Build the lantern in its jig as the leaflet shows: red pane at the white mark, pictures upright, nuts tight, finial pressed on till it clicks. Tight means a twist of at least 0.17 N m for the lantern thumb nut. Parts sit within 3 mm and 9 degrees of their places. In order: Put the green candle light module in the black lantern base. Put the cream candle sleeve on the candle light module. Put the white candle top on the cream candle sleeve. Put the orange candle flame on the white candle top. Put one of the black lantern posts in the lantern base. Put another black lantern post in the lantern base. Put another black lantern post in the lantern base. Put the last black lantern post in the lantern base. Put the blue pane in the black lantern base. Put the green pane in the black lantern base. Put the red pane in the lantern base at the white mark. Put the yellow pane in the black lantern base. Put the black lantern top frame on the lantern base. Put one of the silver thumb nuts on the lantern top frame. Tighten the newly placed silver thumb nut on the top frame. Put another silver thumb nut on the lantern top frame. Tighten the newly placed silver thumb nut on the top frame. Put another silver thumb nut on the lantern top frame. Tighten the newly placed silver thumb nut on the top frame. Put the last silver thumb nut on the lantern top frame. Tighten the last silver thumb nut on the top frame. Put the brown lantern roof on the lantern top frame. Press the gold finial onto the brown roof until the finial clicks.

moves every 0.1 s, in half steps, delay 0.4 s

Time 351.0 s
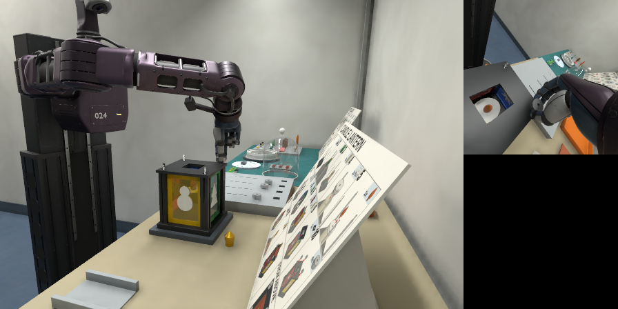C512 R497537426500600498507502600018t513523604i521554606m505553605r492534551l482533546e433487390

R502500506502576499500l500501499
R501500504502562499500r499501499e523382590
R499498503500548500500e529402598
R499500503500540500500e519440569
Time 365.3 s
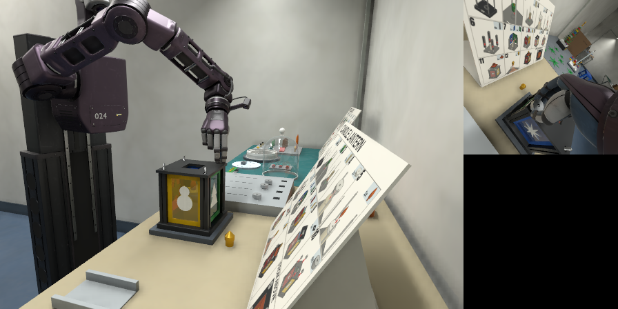C512 R496537426500600499497499400017t511524604i520553605m505554605r492536547l482535543e445459422

R498500501501448502500t500499500i500501500m500501500e482506447
R498500501501412502500t500497500i500503500m500503500
R498498501500390500500t500496500i500504500m500504500
R498498504500384500500i500503500e448500410
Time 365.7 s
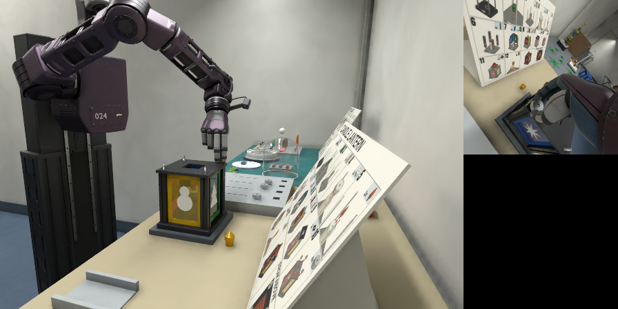C512 R496537426500600498499498400018t512523604i520554605m505554605r492536547l482535543e445459422

R498500504501384502500e441528392
R498502501501384502500i500501500m500501500r500500501l500500502
R500500500501386502500r500498505l500499503
R498498501501388502500r500499504l501497504e448506446
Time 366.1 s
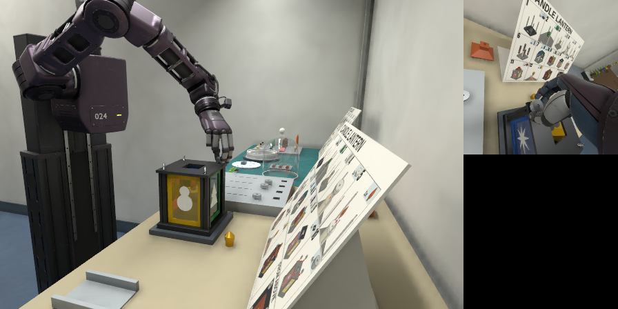C512 R496537426500600498556498417025t513520604i520557606m505557605r492536547l482535543e440458411

R499500503501402502500l500498504
R499500503500418500500r500498503l500500503
R503498501502428499500r500498503l500500502
R503498501500428500500
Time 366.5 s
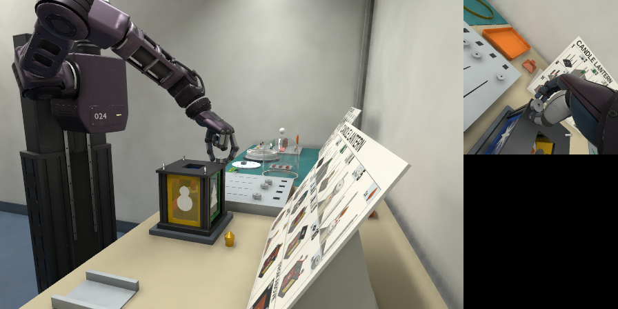C512 R496537426499600498598500482027t513519604i520559606m505559606r492535550l482534545e428462393

R503498501500428500500l500500501
R498500501500424500500r500501501
R498500501501414502500
R499500503499398503500r500501501l501500501
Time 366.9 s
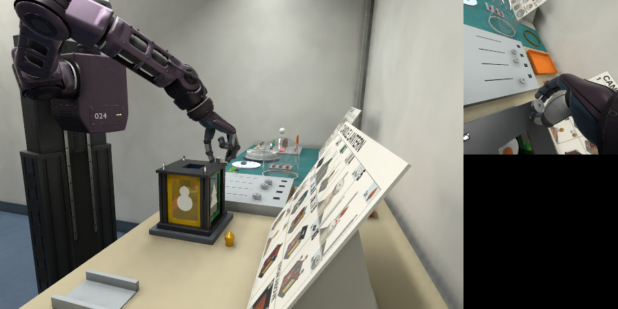C512 R496537426500600498592501538027t513519604i520559606m505559606r492533554l482533549e423463388

R501500504500388500500e558558538
R501500504500384500500e574530562
R499500506500414500500
R499498506500458500500e530500531
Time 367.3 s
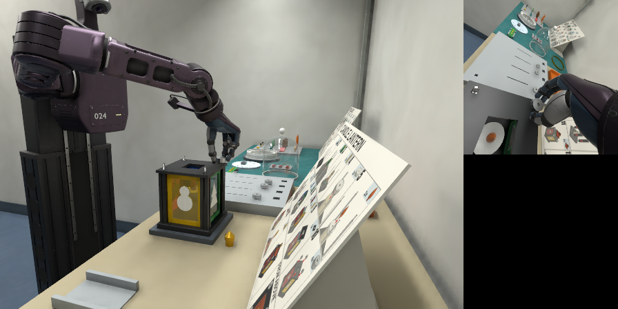C512 R496537425500600498559502581027t513519604i520559606m505559606r492534555l482533550e423479382

hold
hold
hold
hold
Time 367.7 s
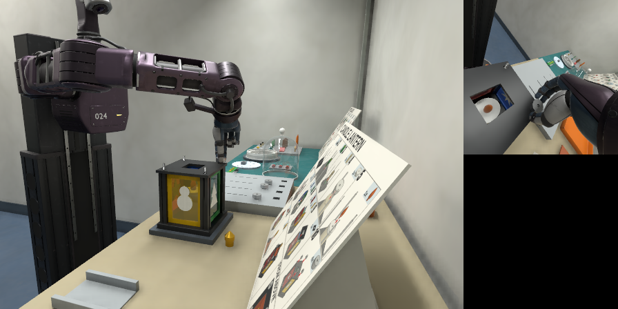C512 R496537426500600500496500600027t513519604i520559606m505559606r492534555l482533550e435488391

hold
R499500503
R501502502
hold
R499500503
hold
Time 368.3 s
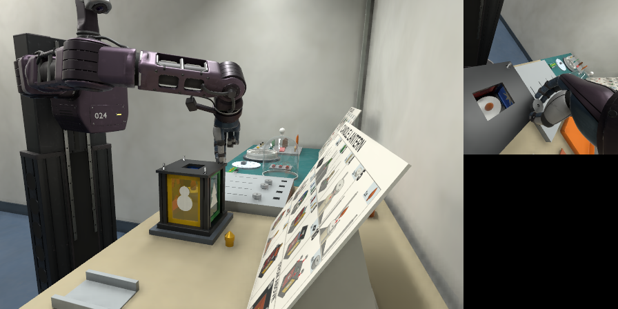C512 R496537426500600499495501600027t513519604i520559606m505559606r492534555l482533550e436487392

hold
Rt500505500i500494500m501495500
hold
Rt500505500i500494500m500494500
Rt500501500i499498500m500499500
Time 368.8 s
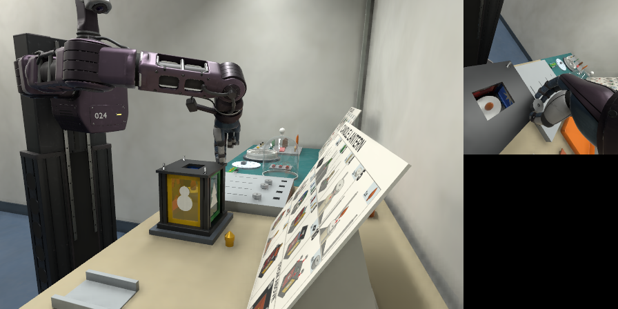C512 R496537426500600499495501600027t513519604i520559606m505559606r492534555l482533550e436487393

Rt501506498i499496498m500497498l500500499
Rt501512496i499493497m500494497r500500498l500500498
R499500503498514501500t501516495i499492497m499493496
R501498502497554499500m499493497r500500498l501500498
R498498501499592498500t501514496r500500498l501500498e438464445
R498498501501614497500i498492498m500494498r500500498
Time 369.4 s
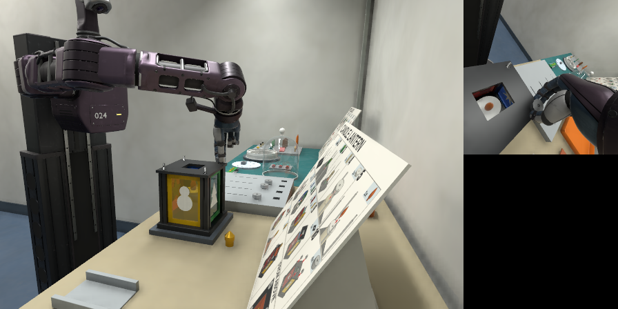C512 R496537426500600499495501600020t513522605i520554606m506555606r492534555l482533550e436487393

R499498503501612497500r500500498l500500498e449422474
R499498503501596497500
R501498504501582497500r500500498l500500498e492392532
R501498504501574497500
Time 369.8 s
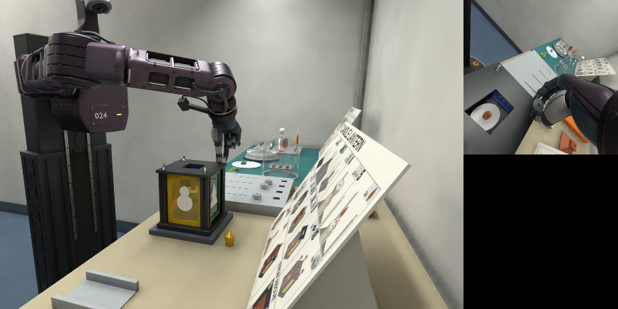C512 R496537426500600498527502596018t512524604i521554605m505554605r492534553l483533548e430484387

R501498502501560497500
R501498502502548499500t503514496r500501498l500501498e525408593
R498498501501542502500
R498498501501542502500
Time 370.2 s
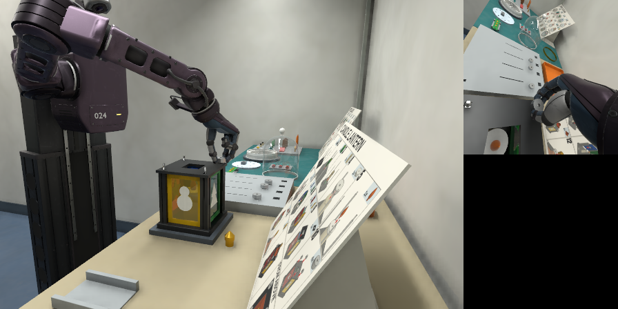C512 R496538426500600498582501557018t512523604i520554605m505554605r492534551l482533546e423467386

R499498503500542500500
R499498503501550497500r499501499l500501499e498536463
R499500503499576498500e509554466
R501498502499600498500e527556487
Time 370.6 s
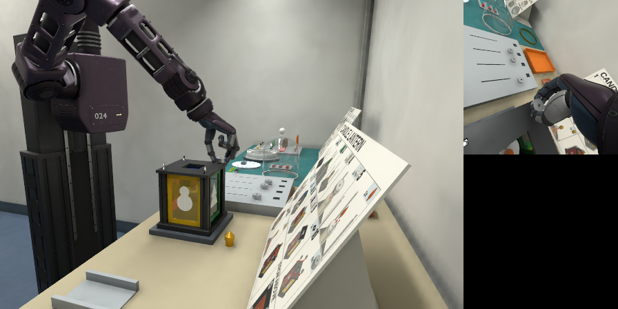C512 R496537426500600498597500525018t512523604i520554605m505554605r492534548l482534544e428449402

R501498502501614497500e543548515
R499498503501618497500
R499498503500616500500e559502579
R499498503498616501500e557486601
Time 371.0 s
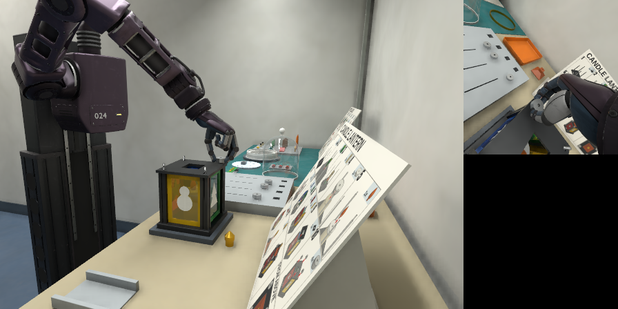C512 R496537426500600499599500488018t512523604i520554605m505554605r491535547l482535543e428455397

R499498503497618499500e552490605
R499498503499604498500e540494598
R499498503499564498500
hold
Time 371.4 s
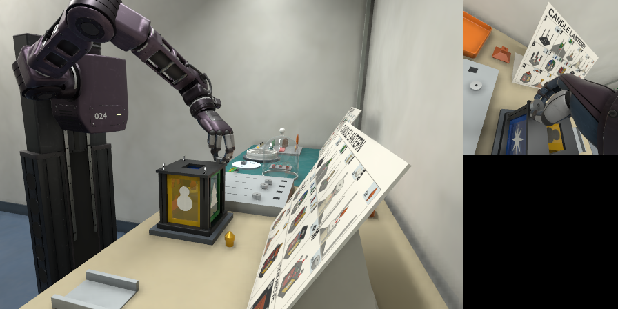C512 R496537425500600500561500421018t513523604i520553605m505553605r491535547l482535542e437461404

hold
hold
hold
hold
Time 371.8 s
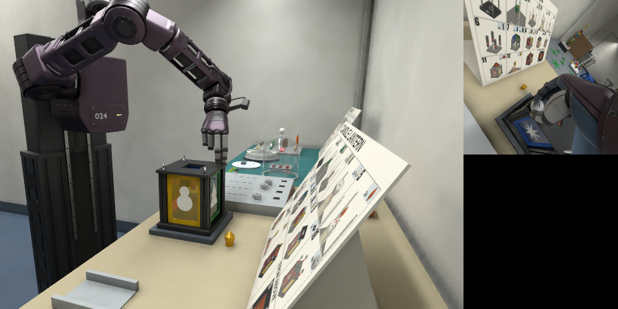C512 R496537426500600498498498400018t512523604i520554605m505554605r491535547l482535542e445459422

R499496503
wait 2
R499496503500496500500t501509498i499495499m500496499r500501500
R498496501500484500500t500502500i500499500m500499500r500501500
R498498501501448502500t500498500i500501500m500501500r500499500e480500448
R498498501501410502500t500496500i500503500m500504500r500499500
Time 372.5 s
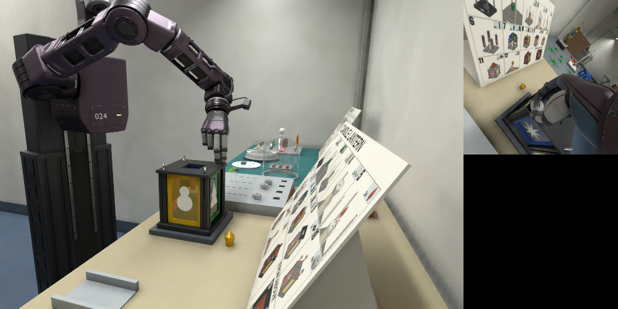C512 R496537426500600498497498400018t512523604i520554605m505554605r491535547l482535542e446460422

R498498501500390500500i500503500
R498498504500384500500e447498412
R498500504501386502500i500503500e443528394
R498502501501388502500t500501500m500501500r500499503l500499502
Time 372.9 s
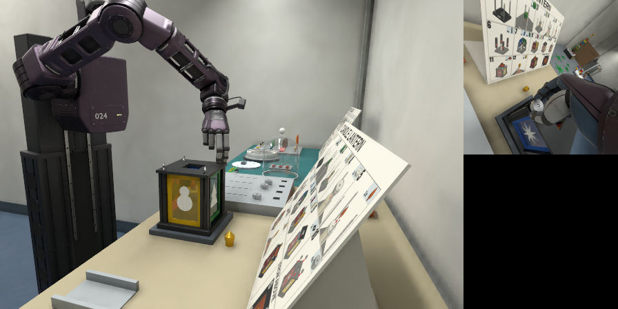C512 R496537426499600499520499402021t513522604i520555606m505555605r491535547l482535542e444459419

R497502499501386502500l501498503
R497500502501388502500r500499506l501498505e448508446
R497500502501400502500l500499503
R501500502500418500500
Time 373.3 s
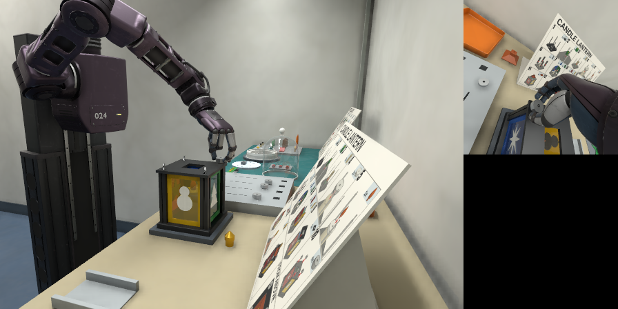C512 R496537426500600499584500445027t512519604i520558606m505558605r491535547l482535542e434460401

R503500501500428500500r500500502l500500501
R503500501500428500500l500500501
R501498502500426500500r500500502
R498500501501424502500l500500501
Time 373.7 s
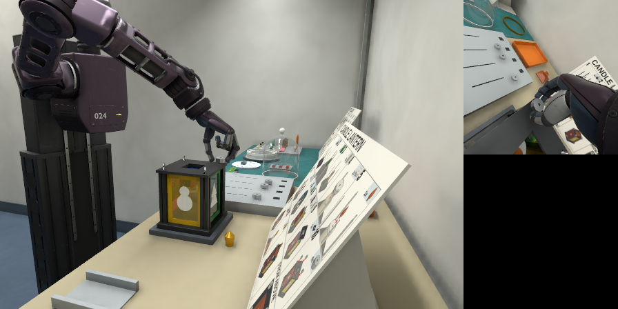C512 R496537426499600498599501515027t512520604i520560606m505559605r492533553l482533547e424462389

R498500501501414502500l501500501
R499500503500398500500l501500501
R501500504500388500500l500500501
R501500504498386501500l500500501e568528560
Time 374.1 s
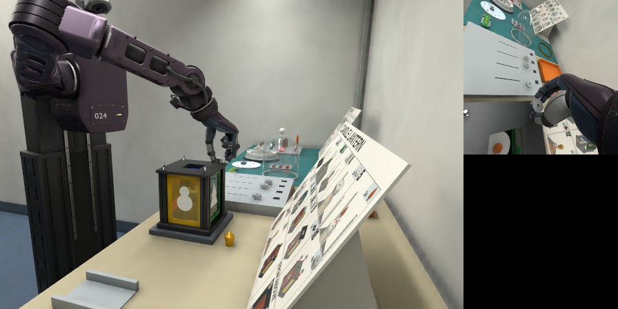C512 R496537426500600498580501560027t512520604i520560606m505559605r492533555l482533548e422470384

R499500506500416500500e561500556
R501498504500458500500
R498498501
hold
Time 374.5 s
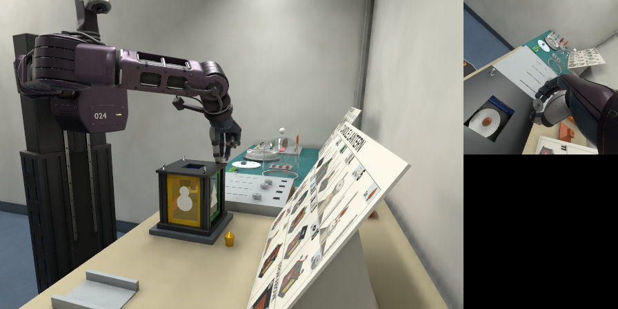C512 R496537425500600499523501597027t512520604i520560606m505559605r492533556l482533549e428487385

hold
hold
hold
R499500503
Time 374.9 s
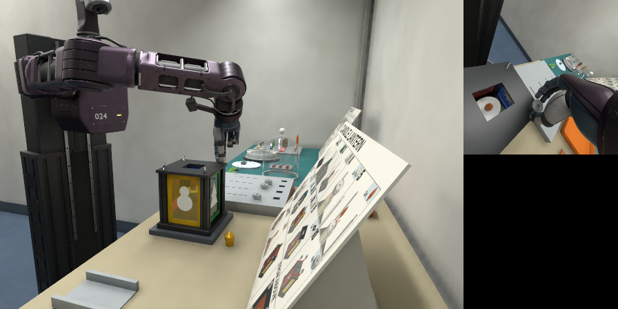C512 R496537426500600500495500600027t512520604i520560606m505559605r492533556l482533550e436487392

R499502503
hold
hold
hold
Rt500504501i500493500m500495500
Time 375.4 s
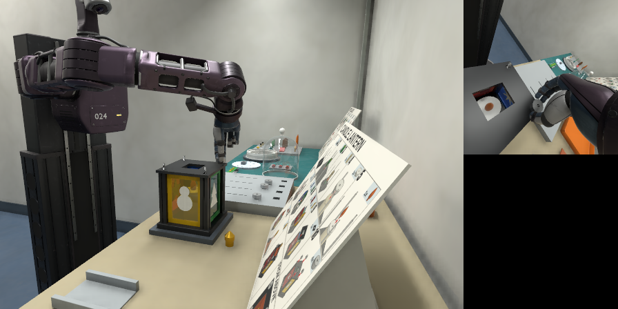C512 R496537426500600499495501600027t512520604i520560606m505559605r492533556l482533550e436487393

R501498502
Rt500505500i500493500m500494500
Rt500501499i500497499m500494499
Rt500507498i499495498m500498498
Rt501512497i499493498m500496498r500500498l500500499
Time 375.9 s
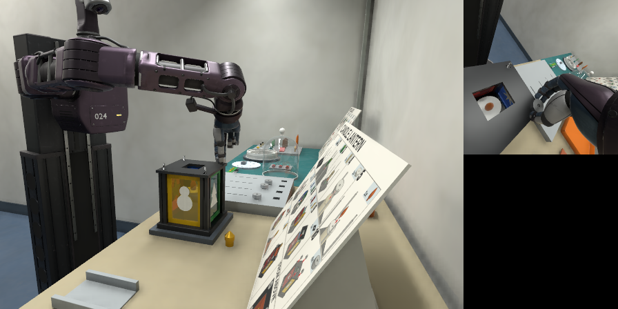C512 R496537426500600499495501600023t512521605i520556606m505557606r492533556l482533550e436487393

Rt501516496i498492498m500495498l501500498
Rt501512497m500495498r500500497
Rl501500498
Rr500500498l501500498
R499500503497514499500r500500498
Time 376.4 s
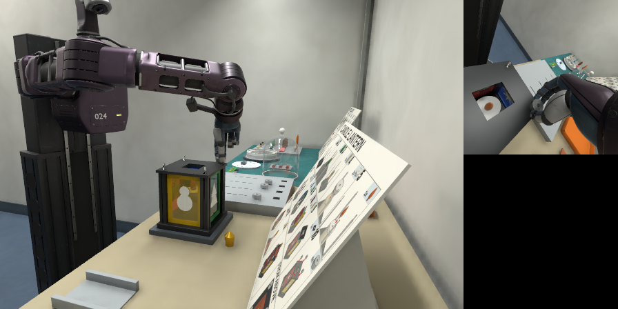C512 R496537426500600499495501600019t513523605i520554606m505554605r492533555l482533550e436487393

R501500502497554499500r500500498l500500498
R501498502499592498500e438468445
R501498502501614497500t501514496i499491497m500495498r500500498l500500498
R499498503501612497500t501515496i499490497m500494498r500500498e449422474
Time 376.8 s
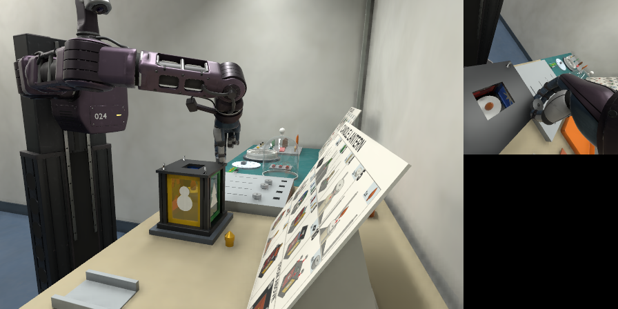C512 R496537426500600499495501600018t513524605i520554606m505554605r492533552l483533547e436487393

R499498503502596496500t501516495l500501499
R501498504501580497500r500501498l500501499e491394530
R502500506502572499500
R502498503502560499500l500501499
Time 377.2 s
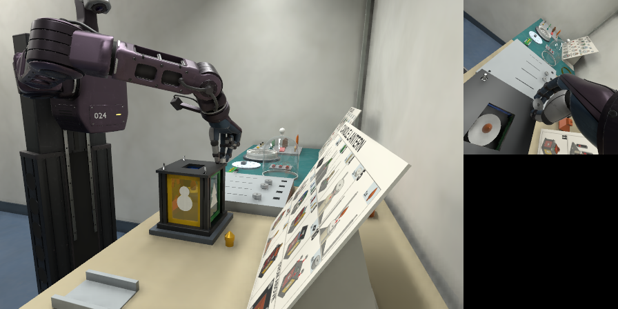C512 R496537425500600498555502584018t513524605i520554606m505554605r492533550l482533545e427481385

R501498502502548499500e528404597
R499500503500542500500e518444567
R499500503500540500500t504517495r500501499
R501498502500540500500t504512497i498494498m499495498
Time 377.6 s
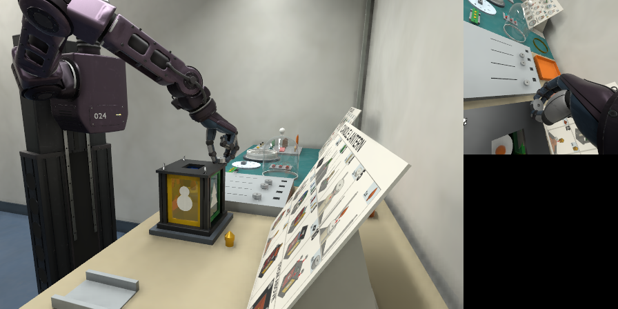C512 R496537426500600498591501542017t511523605i521553606m506554605r492534548l482534544e424461390

R501498502500548500500t505514497i498493498m499494498l500501500e500530471
R502500503499572498500t504512497i498493498m500495498r499501500e510550467
R501498502501598497500e526556485
R501498502501614497500t503514496e542550513
